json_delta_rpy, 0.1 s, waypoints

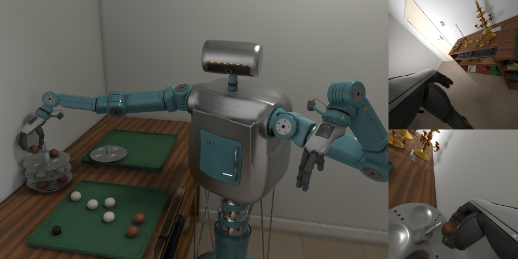R 541 -693 174, 0 0 -100, 98 -18 0, 31, tips 15 24 125, 21 70 126, 5 71 126. L 358 440 402, 0 0 -100, -100 0 0, 96, tips 15 12 123, 21 -106 124, 4 -106 125. Base. Camera 1150 709 841, -71 -59 -38, -65 76 2

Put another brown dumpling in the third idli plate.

{"right": {"position": {"x": 0.0, "y": 0.0, "z": -20.0}, "grip": 0.17, "thumb": {"thumb_x": 0.4, "thumb_y": 5.1, "thumb_z": -0.8}, "index": {"index_x": 0.6, "index_y": -2.7, "index_z": -1.2}, "middle": {"middle_x": 0.0, "middle_y": -1.2, "middle_z": -0.2}}, "left": {"position": {"x": 0.0, "y": 0.1, "z": -0.2}}}
